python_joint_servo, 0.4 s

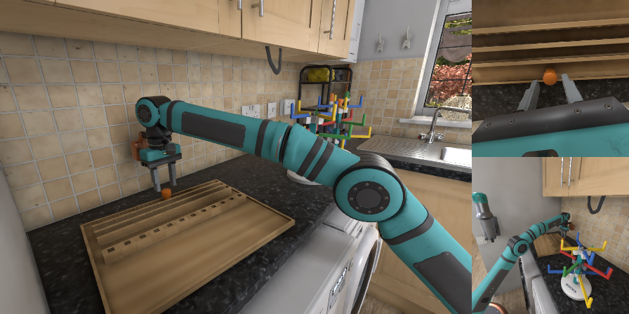R joints -40 40 40 0 99 17, 796 610 68, 0 0 -100, -39 92 0, 45. Base. Camera 132 698 363, 85 -43 -31, -46 -89 -2
arm.servo_j([-0.693, 0.699, 0.701, -0.002, 1.734, 0.296])
arm.gripper.move(0.045)
base.move(0.000, 0.000, 0.000)

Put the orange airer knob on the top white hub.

arm.servo_j([-0.692, 0.697, 0.716, -0.002, 1.721, 0.295])
